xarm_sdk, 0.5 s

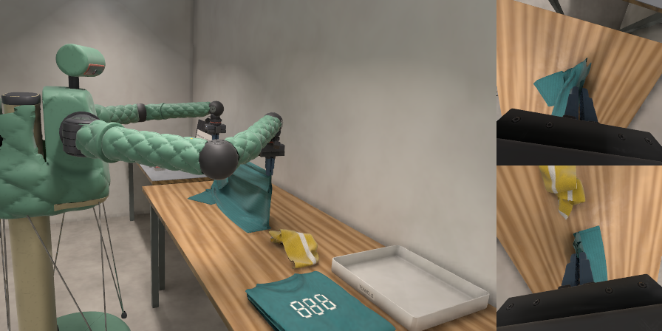R 788 -322 262, 0 0 -100, -100 0 0, 4. L 785 323 260, 0 0 -100, 100 0 0, 5. Base. Camera 41 -1653 644, 43 88 -23, 90 -43 5
right.set_servo_cartesian([787.7, -322.5, 261.5, -179.8, 0.1, -89.9])
right.set_gripper_position(30)
left.set_servo_cartesian([784.7, 323.4, 260.3, -180.0, 0.0, 90.1])
left.set_gripper_position(38)
base.move(0.0, 0.0, 0.0)

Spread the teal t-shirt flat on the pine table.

right.set_servo_cartesian([790.8, -323.4, 252.5, -180.0, -0.1, -89.9])
right.set_gripper_position(17)
left.set_servo_cartesian([788.6, 324.0, 250.8, -180.0, -0.2, 90.2])
left.set_gripper_position(48)
base.move(0.2, -0.1, 0.0)
